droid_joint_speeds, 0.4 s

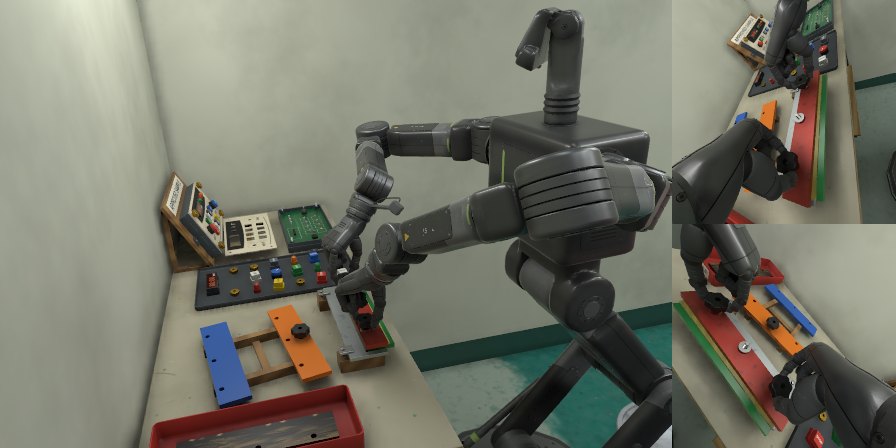R joints 86 49 -94 125 49 -66 65, 433 -120 88, 0 1 -100, 94 34 0, 14, tips 12 27 124, 17 68 125, 7 45 63, -10 43 56, -22 42 51. L joints 114 34 -128 113 81 -26 27, 438 60 88, -1 0 -100, -56 83 1, 16, tips 15 -26 124, 14 -69 125, 7 -45 61, -10 -43 55, -23 -42 49. Torso joints 315. Base. Camera 653 870 637, -19 -90 -38, -97 23 -7

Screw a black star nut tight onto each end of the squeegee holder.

[-0.01, -0.09, 0.01, 0.03, -0.11, -0.25, 0.34, 0.99, 0.000, 0.000, 0.000, 0.000, 0.000, 0.000, 0.000, 0.000, 0.000, 0.000, 0.000, 0.000, 0.000, 0.000, 0.000, -0.71, 0.19, 0.92, -0.42, 1.02, -0.78, -2.14, 1.00, 0.008, -0.041, -0.026, 0.010, 0.035, -0.026, 0.000, 0.000, 0.003, 0.000, 0.000, 0.000, 0.000, 0.000, 0.000, -0.002, 0.000, 0.000, 0.000]
